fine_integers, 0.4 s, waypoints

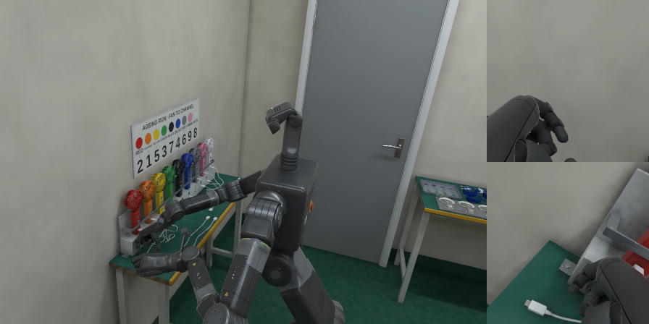R 555 52 40, -5 27 -96, 99 11 -2, 39, tips 16 11 117, 15 87 123, 7 43 74, -10 40 66, -21 39 60. L 435 261 161, 68 -32 -67, -65 -68 -34, 9, tips 17 -30 107, 18 -65 108, 7 -44 74, -10 -40 66, -21 -39 59. Base. Camera -201 1160 1023, 28 -88 -38, -94 -33 7
55549,5165,3952,-19408,-21704,-2468,3898,1568,1093,11650,1507,8667,12339,660,4315,7397,-957,4017,6608,-2137,3933,5999,43538,26149,16134,-25616,12580,-12788,944,1715,-2975,10652,1789,-6472,10752,664,-4367,7369,-1003,-3991,6614,-2129,-3884,5941,0,0,0

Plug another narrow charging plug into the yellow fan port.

56385,4998,3833,-19137,-22013,-2722,1462,1692,2799,10681,1659,6879,10767,658,4316,7336,-962,4027,6626,-2120,3933,6009,43370,26144,16213,-25592,12579,-12817,910,1721,-2980,10652,1776,-6445,10742,665,-4370,7382,-1006,-3996,6631,-2099,-3886,5941,-30,1,-1
